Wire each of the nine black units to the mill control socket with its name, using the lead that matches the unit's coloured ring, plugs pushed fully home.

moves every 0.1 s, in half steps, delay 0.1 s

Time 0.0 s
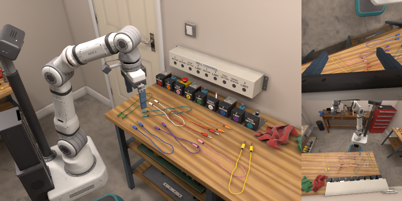C536 R473649458500600499455501589110e395632491

hold
B500500497
B500500489
B500500477
B500500462
R500500497 B500500447
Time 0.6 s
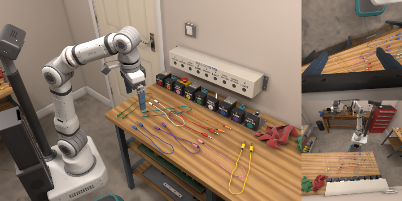C536 R472649455500600499457501590110e395632491

B500500434
B500500421
B500500410
R499500499 B501499400
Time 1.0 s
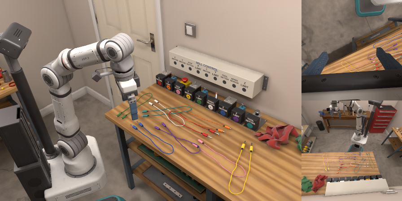C536 R466649442500600499469501595110e395632487

B501499392
R499500499500502500500 B501500387
B500499383
B501498381
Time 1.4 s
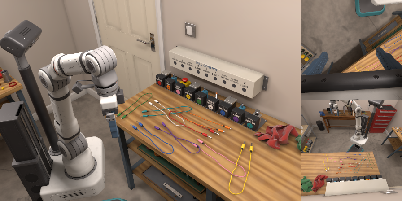C536 R453649423500600499491501600110e394632482

B501498382
B499500386
B499498393
B501496402
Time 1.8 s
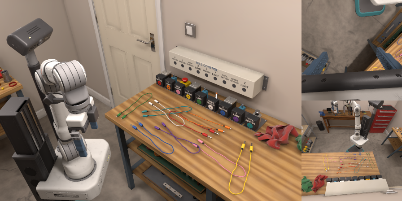C536 R435649405500600499514501599110e392632477

B499498412
R500498506 B498499422
B500496437
B500496452
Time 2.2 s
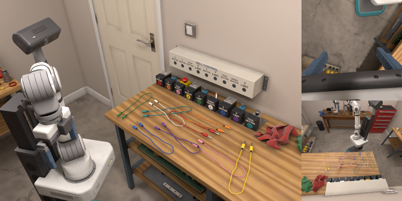C536 R419649395500600499532501595110e389632473

R501500501500498500500 B499498468
R498496507 B501497480
R503502497 B509496488
R504502499 B521497493
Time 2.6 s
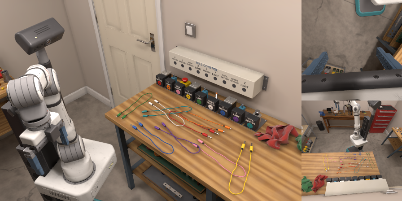C536 R414649391500600499538501593110e388632471

B532498500
B538499507
B541500508
B538500507
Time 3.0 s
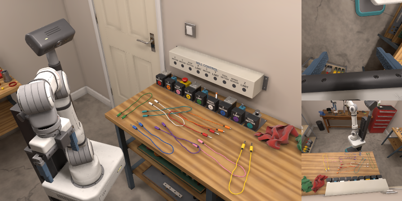C536 R425649384500600499540501592110e399632465

B531500507
B521500506
B510500507
B502500514
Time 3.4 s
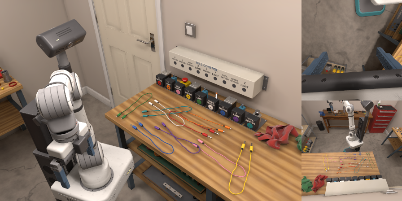C536 R435649379500600499540501592110e411632460

B500500525
R500500500 B500501539
R506502500 B501500554
B501500570
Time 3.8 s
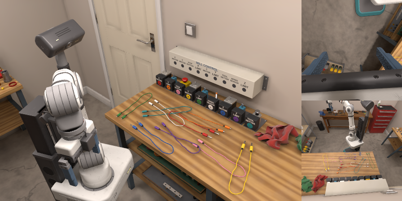C536 R441649381500600499535501594110e413632461

R501498501 B501501583
B500501594
R500500500 B501501602
B502502607
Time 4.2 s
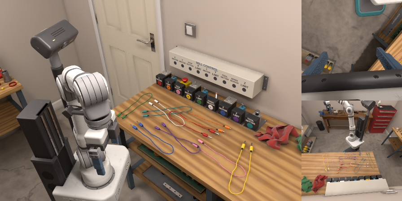C536 R457649390500600499519501598110e415632463

R503500503500498500500 B502501611
B501500609
B503503602
B503502594
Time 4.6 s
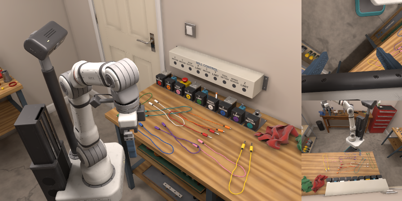C536 R475649406501600500496500600110e418632468

B500500580
B500503563
R501500504 B501504546
R501500501 B500502531
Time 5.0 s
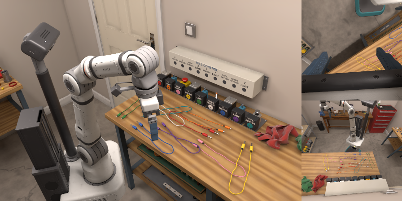C536 R487649421500600499480501598110e421632472

R496500490500502500500 B501503523
B503503527
B506503539
B510504553
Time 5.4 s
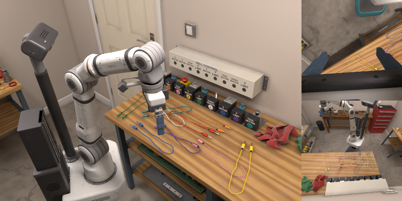C536 R490649425500600499475501597110e422632474

B512504567
R503500506 B513503577
B515504586
B517505592
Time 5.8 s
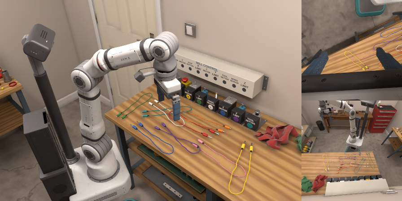C536 R502649442500600500460501592110e426632479

B515503590
B513502590
B514507580
B511505569
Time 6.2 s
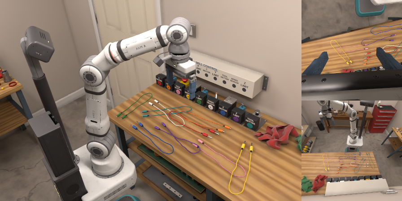C536 R515649471501600500440500580110e432632489

B507503559
B506507543
R498500510 B503507530
hold
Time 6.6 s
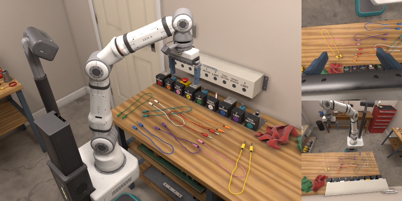C536 R519649489501600499430501571110e435632495

hold
R499500501
hold
hold
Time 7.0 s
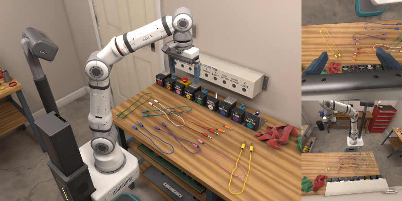C536 R519649489501600499429501570110e435632496

hold
hold
hold
R500502500 B500500500
R500512500e500512500
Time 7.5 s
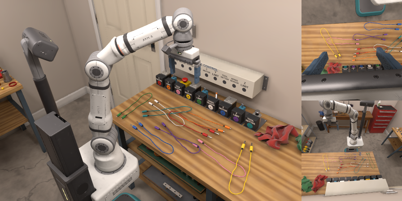C536 R519649489501600499429501570110e435632496

R500526500e500528500
R500536500e501540499
R500532500e501536499
R500520500e500522500
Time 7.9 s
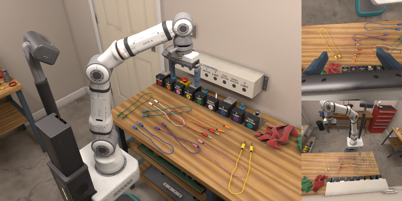C536 R519655489501600499429501570110e435637496

R500506500
hold
hold
hold
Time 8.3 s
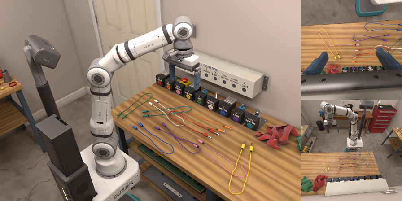C536 R519657489501600499429501570110e435639496

R507522513501502499460
R515544524504506496460
R523568539506508495460
R528582547507510493460
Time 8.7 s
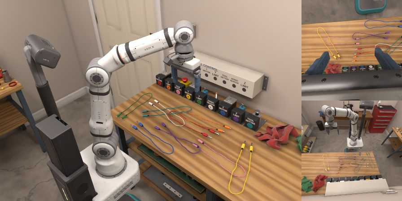C536 R521663492503600501431501572099e434639496

R530592555509510492460
R531596556507512490460
R532596555507512490460
R534594556507510490463
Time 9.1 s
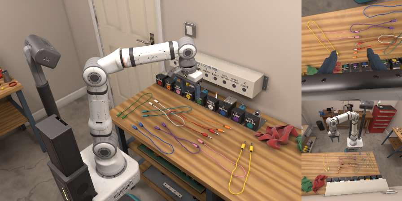C536 R528684504509599506437501578063e430639497

R534594556507510490500
R532594555507512490500
R534596553507512490500
R534596553507512490500
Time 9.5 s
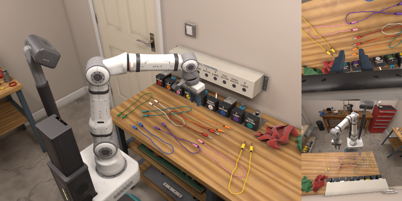C536 R535704516516598510443501582030e432639498

R532594555509512489500
R532594555507510487500
R534594553506510489500
R534596553506512489500
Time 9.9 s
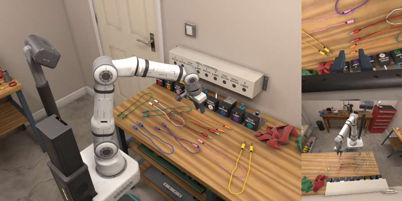C536 R542725527524596514450500587030e439640500

R533592552506512489500
R531584548505510490500
R524564537504508493500
R516544526503504494500
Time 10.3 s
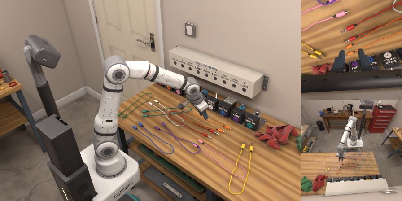C536 R548744538532594515458500591030e450643505

R508520512502502496500
R504506504
hold
hold
hold
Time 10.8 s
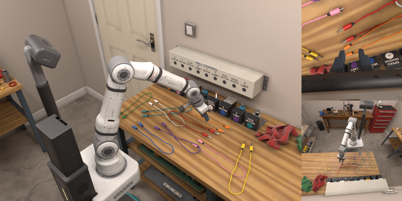C536 R550748541534593515459500591030e454644507

hold
hold
R500500497
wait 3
R500506500500514500500
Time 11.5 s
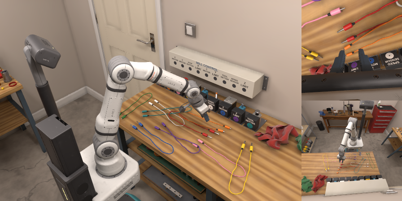C536 R550748540534593515459500591030e454644507

R501516499500530500500
R500526497500544500500
R500532494500556500500
R499534493500562500500
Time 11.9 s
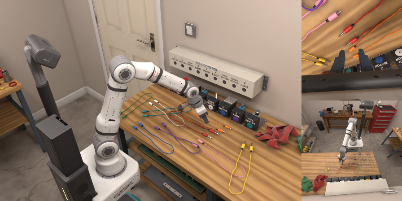C536 R550752540537593507482500598030e455645509

R499536493500564500500
R499536493500566500500
R497536494500566500500
R496534496499562499500
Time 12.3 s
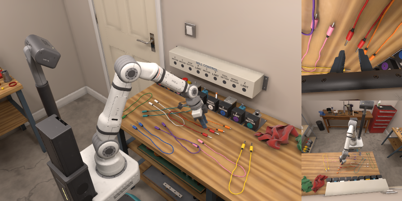C536 R550759538535593489529500596030e460648514

R496530496499558499500
R497524497500546500500
R499516499500530500500
R499508499500516500500
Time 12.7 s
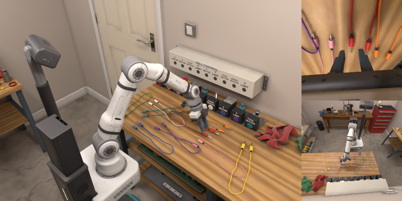C536 R549766538529593477562500578030e466652519

R499502499
hold
hold
R500514500
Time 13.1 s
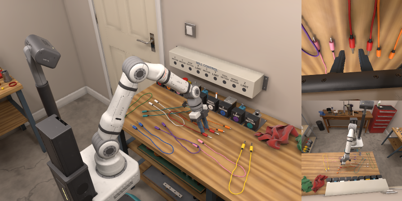C536 R549766538528593475566500575030e468653520

R501528501
R501534501
R501534501
R500530500
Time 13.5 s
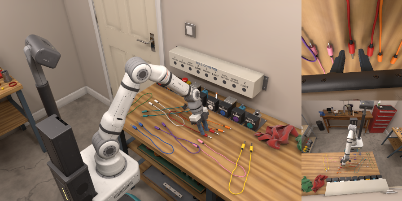C536 R549772538528593475566500575030e470654521

R499526501
hold
R499504499
hold
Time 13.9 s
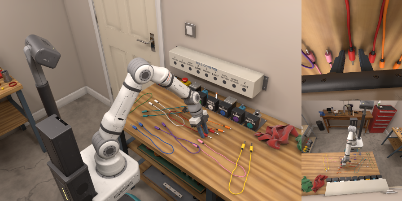C536 R549776538528593475566500575030e473656523

R500500500501502499470
hold
R500498500500500500500
hold
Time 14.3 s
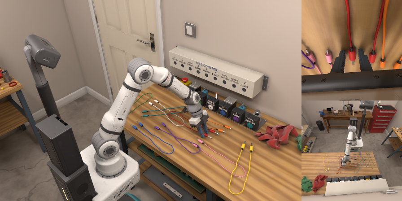C536 R549776538528593476566499575024e473656522

hold
hold
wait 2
R499476501
R496450507500498500500
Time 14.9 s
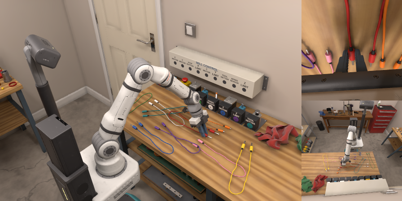C536 R549776538528593476566500575014e473656522

R484438524500490500500
R470442544500482500500
R460458563500478500500
R454472571500474500500
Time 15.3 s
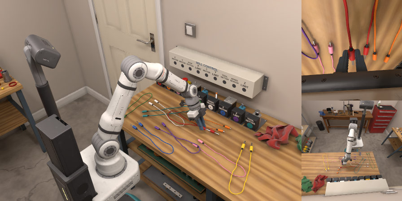C536 R546765543530593478561499580014e465651521

R453480575500472500500
R451482576501472501500
R450484578501472501500
R453486578500472500500
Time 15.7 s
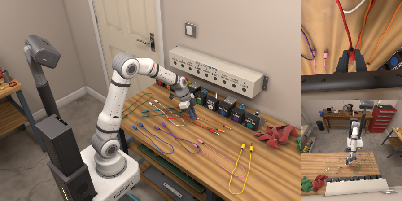C536 R536760559534593484544499590014e456648523

R453488578500472500500
R450488578501472501500
R450492578501472501500
R450494578500472500500
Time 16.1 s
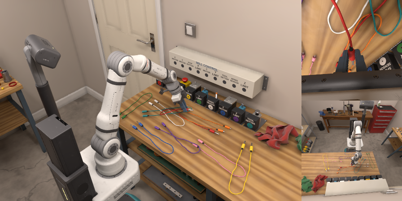C536 R525757576537593491524500597014e451648527

R451498579500470500500
R451498579501470501500
R450498578501472501500
R450498578500472500500
